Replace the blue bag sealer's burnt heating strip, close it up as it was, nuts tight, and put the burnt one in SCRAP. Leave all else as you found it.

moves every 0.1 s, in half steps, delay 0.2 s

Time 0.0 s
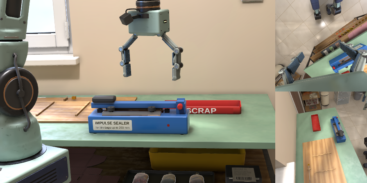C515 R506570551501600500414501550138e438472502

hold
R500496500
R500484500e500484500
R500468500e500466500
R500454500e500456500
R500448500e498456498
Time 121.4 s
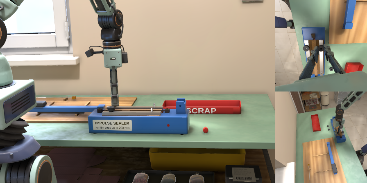C515 R475606638500600499473501596022e445470589

R500496498502396502500e531510467
R500496498502398502500
R500496498502398502500
R500496498502396502500
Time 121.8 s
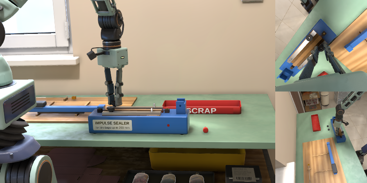C515 R475606638500600500414501551022e451472584

R500496498502398502500e531516465
R500496498502396502500
R502496498500396502500
R502496498500398500500e529520469
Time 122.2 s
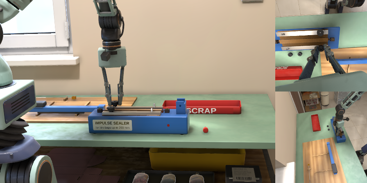C515 R474606638500600500403500475022e457475578

R500500498502398500500
R500500498502398500500
R502500498500398500500
R502500498500404500500
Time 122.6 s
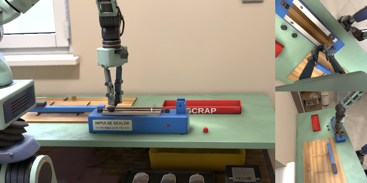C515 R474606638500600500448500415022e463480572

R502502498500434500500e520522482
R502500498500468500500
R502494498500488500500
R502488500
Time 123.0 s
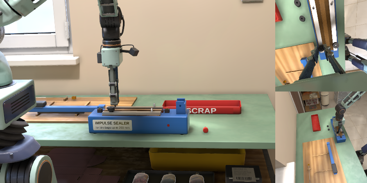C515 R474606638500600500495500400022e467484568

hold
R502496500
hold
hold
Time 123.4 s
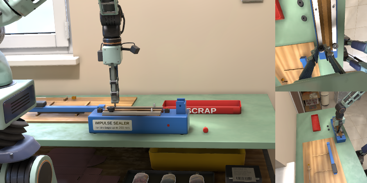C515 R475604638500600500496500400022e466483567

R498500500
hold
R498502500
R498502500
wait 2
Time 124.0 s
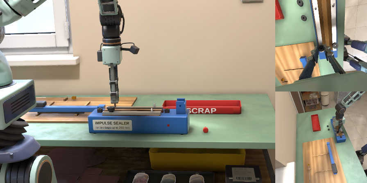C515 R474604638500600500496500400022e466483568

R500482500
R496466500500506500500
R474468505500540500500
R448482507498578500500
R435498510498596500500
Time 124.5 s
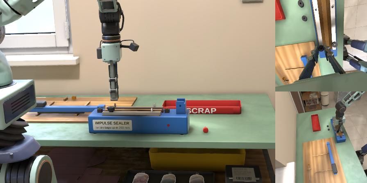C515 R474600638500600500491500400022e463478567

R431512513498598500500e456468544
R433522511498598502500e460478548
R433528511500600502500e457482552
R437534510500600500500e457486556
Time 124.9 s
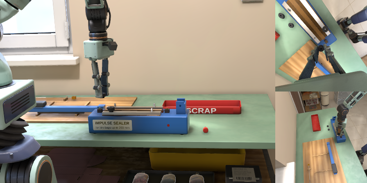C515 R460600641500600500429500430022e453471577

R440540508498600500500e458494562
R453548509498600500500e462502564
R464556505500592500500e470514563
R480558502500558500500
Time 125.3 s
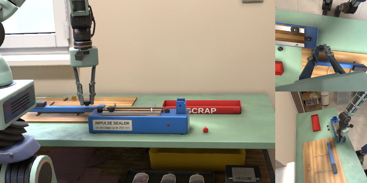C515 R446608643500600500400500497022e444469591

R494554501
R500554500
R502548500
R500530500
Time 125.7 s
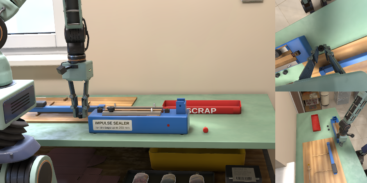C515 R443620643499600500405500531022e443475601

R500512500
hold
hold
hold
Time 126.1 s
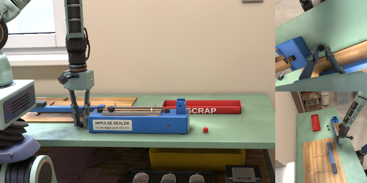C515 R443626643500600500405500531022e443478603

hold
R500500500500500500511
hold
hold
hold
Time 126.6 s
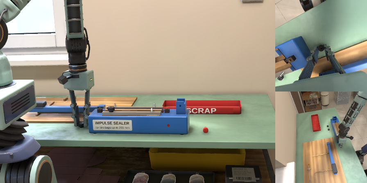C515 R443626643500600500405500531034e443478603

R500490498
R500470498
R502448500500524500500
R504432500500566500500
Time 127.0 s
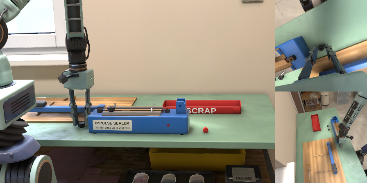C515 R443623643500600500405500531033e443476602

R508428495498596500503
R515428490498606500500e458452464
R525434484498604500500e464458463
R534440475498606500500e466462465
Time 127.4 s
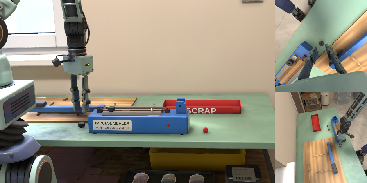C515 R445608642500600500440500580036e435465594

R541450470498608500500e473470468
R551462465500606500500
R559476462500604500500
R560490460498604500500
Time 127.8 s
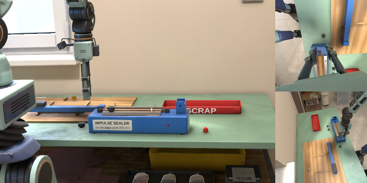C515 R454597636500600500516500599036e428458587

R560504460498606500500
R560516460498606500500
R551524467498594498500
R536528476498576498500
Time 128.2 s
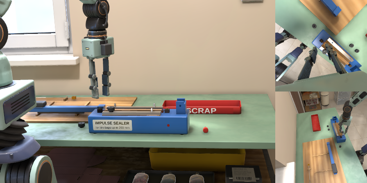C515 R467597627499600500582500558036e429459587

R519524486500550498500e515512513
R509512493500522498500
R502502498
hold
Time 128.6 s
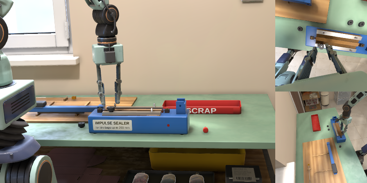C515 R472601623500600500598500522036e432461590

hold
R500504500500500500500
R500510500
R500522500
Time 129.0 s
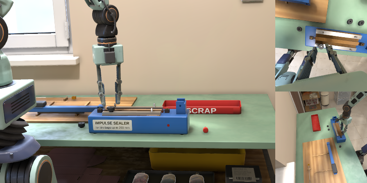C515 R472602623500600500598500522036e432461590

R500530500
R500524500
R500510502500500500476
hold
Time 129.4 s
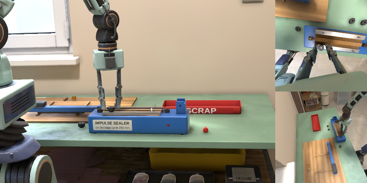C515 R472607624500600500598500522036e434464593

hold
hold
hold
hold
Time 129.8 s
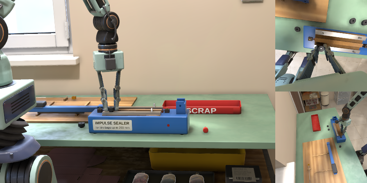C515 R472607624500600500598500522022e434464593

hold
R502502498
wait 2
R502500498500456500500
R502500498500412500500
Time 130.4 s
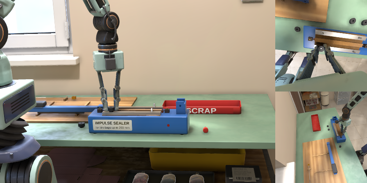C515 R472607624500600500598500522022e434464593

R502500498502392500500
R502500498502392500500
R502500500502392500500e531504467
R502500500502394500500
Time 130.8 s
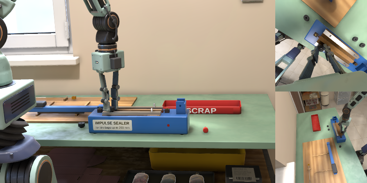C515 R472607624500600500559500581022e438464588

R502500500502394502500
R502500500502394502500
R502500500502392500500
R502500500502394500500e527510467
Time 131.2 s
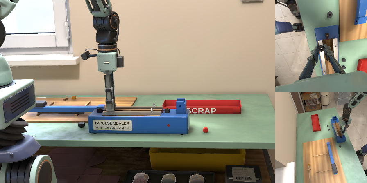C515 R472607623500600500484500599022e444465582

R502500500502392500500
R502500500502392500500
R502500502502394502500
R502500502502394502500e533516463
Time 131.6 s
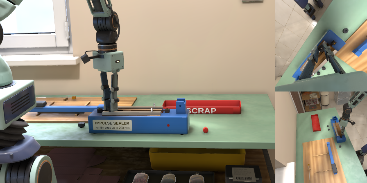C515 R472607623500600499418501557022e449467576

R502500502502394502500
R502500502502392502500
R502500502502394502500
R502500502502394502500e531524463
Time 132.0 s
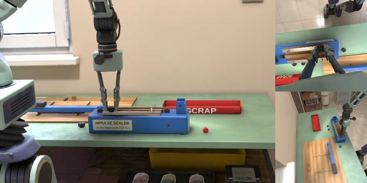C515 R472607623500600499402500482022e455470569

R502500502502392502500
R502500502502394502500
R502498502502394502500
R502498500502394502500e529528465
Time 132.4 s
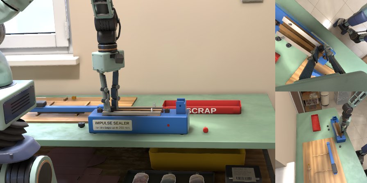C515 R472607623500600499444500417022e461475563

R500498500502396500500
R500498500502402500500
R502498500502432500500e516522476
R502498500502474500510
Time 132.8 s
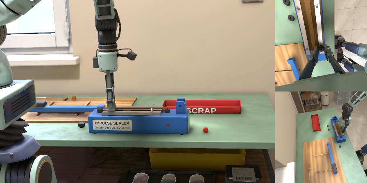C515 R472607624500600499518499402022e466481557

R502498500502534500508
R498500500500586502500
R496502500500610502500
R498502500500612500500e477474528
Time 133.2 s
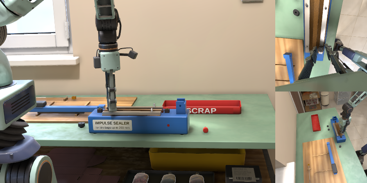C515 R472607623500600500500500400030e465480558

R500500498498612500500
R500500500498612500500
R500500502498612500500
R498500500500610500500e475480529
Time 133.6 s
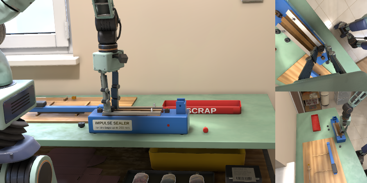C515 R472607623500600500426500433030e460474564

R500500500500612500500
R500500498498612500500
R500500500498612500500
R500500500498612500500e475486529
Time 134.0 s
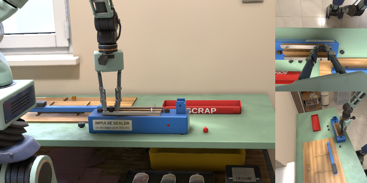C515 R472607623500600500400500510030e454469571

R500500500500612500500
R500500500500610500500
R498500500498612500500
R500500500498610500500
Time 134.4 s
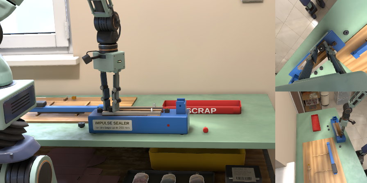C515 R472607623500600500441500581030e448466578

R500500500498612500500e476494526
R500500500498610500500
R500500500498612500500
R500500502500614498500
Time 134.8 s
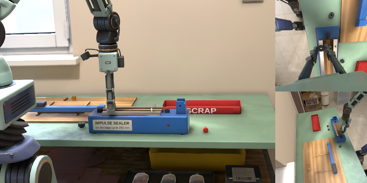C515 R472607623499600500519500598030e442465584

R500500500500612498500
R500500498498610500500e478498524
R500502500498612500500
R500502500498612500500
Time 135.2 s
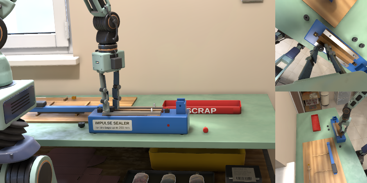C515 R472607623500600500586500551030e436464590

R498500500500610500500
R500500500500604500500
R500500500498570500500
R500500500498534500486
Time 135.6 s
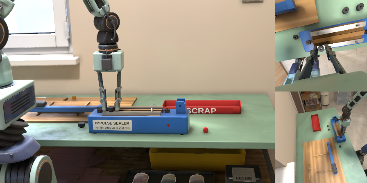C515 R472607623500600500596500472030e431464596

R500498500500512500500
R500498500500504500500
hold
hold
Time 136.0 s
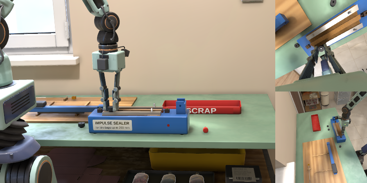C515 R472607623500600500590500457023e430465598

hold
R500498500500500500492
hold
hold
hold
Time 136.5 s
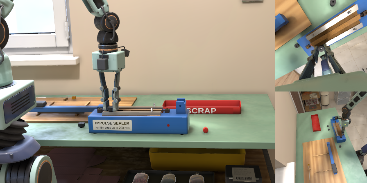C515 R472607623500600500590500457022e429465598

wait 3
R500498500500454500500e514496481
R500496500502408500500
R500496500502388500500
R500496500502388500500
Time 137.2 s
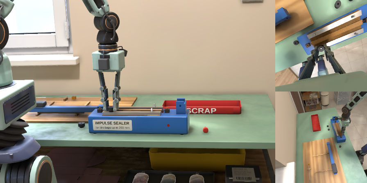C515 R472607624500600499599500489022e432464595

R502496500502388500500
R502496500502388502500
R502496500502388502500e533500463
R502496500502386502500
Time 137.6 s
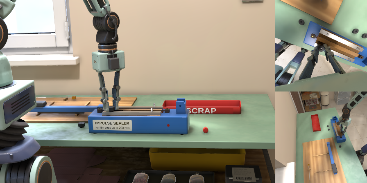C515 R472607624500600499575501566022e437464590

R502496500502388502500
R502496500502388500500
R502496500502388500500
R502496500502388502500e530506461
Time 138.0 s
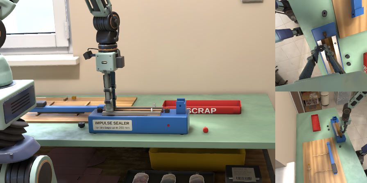C515 R472607624500600499501501600022e443465583

R502496500502388502500
R502496500504388502500
R502496500504388502500
R502496500502388502500e530514461
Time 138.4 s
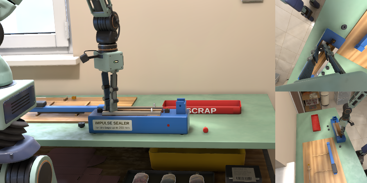C515 R472607623500600499426501567022e449467577

R502496500502388500500
R502496500502390502500
R502496500502388502500e532520461
R502496500502386500500
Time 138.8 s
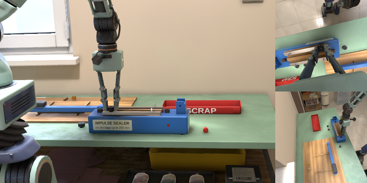C515 R472607623500600500400500491022e454470570

R502496500502390500500
R502496500502388500500e531526463
R502496500502388500500
R502496500502388502500
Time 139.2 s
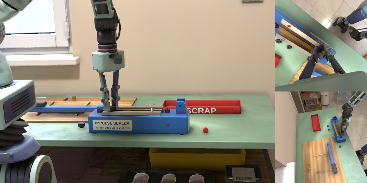C515 R472607623500600499440500420022e461475563

R502496500502388502500
R502496500502394500500e523530468
R502494500502430500500
R502496500502472500510
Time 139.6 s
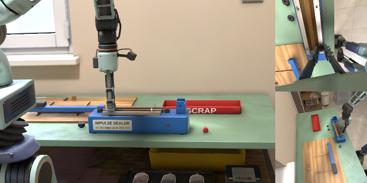C515 R472607624500600499517499402022e467481557

R502496500500534500508
R498498498500586500500
R496500500500608500500e476472526
R498502500500614500500
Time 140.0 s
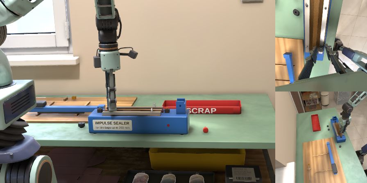C515 R472606623500600500501500400030e465479557

R498502500498614502500
R498500500498612502500
R500500500498612500500e475478529
R500500500498612500500
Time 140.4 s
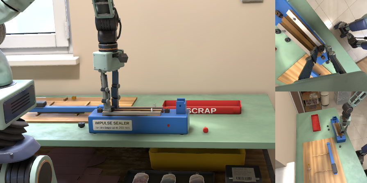C515 R472607624499600500426500432030e460474564

R500500500500612500500
R500500500500612498500
R498500500498612500500e475484531
R498500500498612500500
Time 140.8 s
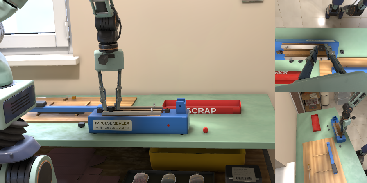C515 R472607623500600500400500509030e453469571

R500500500498610500500
R500500500498610500500
R500500500500612500500e476490526
R500500500500614500500
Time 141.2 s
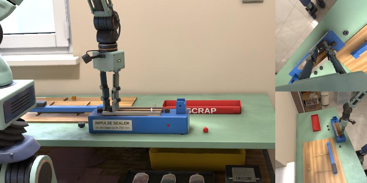C515 R472607624500600500440500580030e448466578

R500500500498612500500
R500500500498612500500
R500500500498612500500
R500500500498612500500e476496524
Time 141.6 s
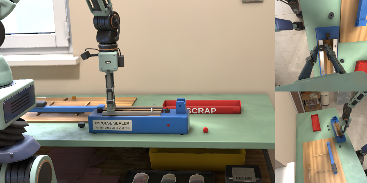C515 R472607624500600500519500598030e442464584

R500500500498612498500
R500500500500610498500
R500500500500610500500
R500500498498610500500
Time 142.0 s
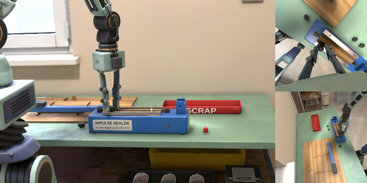C515 R472606624500600500586500551030e436464590

R500500500498612500500e476502526
R498500502498604500500
R500502500500570500500
R500500500500534500486
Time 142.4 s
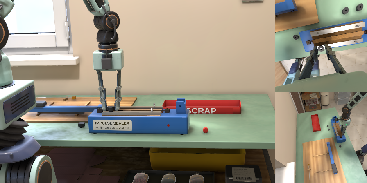C515 R472606624500600500596500472030e431464596

R500500498500514500500
hold
R500498500500502500500
hold
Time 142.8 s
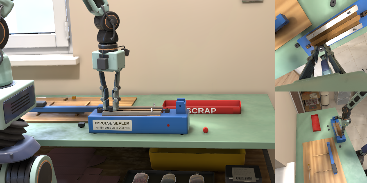C515 R472606623500600500590500457023e430464597

hold
R500498500500498500492
hold
hold
